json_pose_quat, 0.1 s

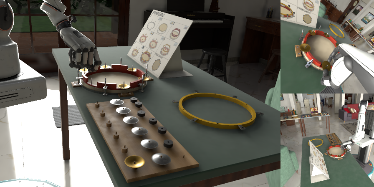R 432 94 35, 0 -1 -100, 41 -91 0, 20, tips 24 38 155, 24 97 156, 9 62 96, -14 59 86, -30 57 78. Base. Camera -146 -936 426, 61 69 -38, 76 -64 6
{"arm": {"position": [0.432, 0.094, 0.035], "rotation": [0.003, 0.978, 0.209, 0.000], "gripper": 0.020, "thumb": [0.024, 0.038, 0.155], "index": [0.024, 0.097, 0.156], "middle": [0.009, 0.062, 0.096], "ring": [-0.014, 0.059, 0.086], "little": [-0.030, 0.057, 0.078]}, "base": [0.000, 0.000, 0.000]}

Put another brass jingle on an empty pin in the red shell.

{"arm": {"position": [0.432, 0.094, 0.030], "gripper": 0.017, "thumb": [0.024, 0.040, 0.154], "index": [0.024, 0.094, 0.155], "little": [-0.030, 0.057, 0.077]}}
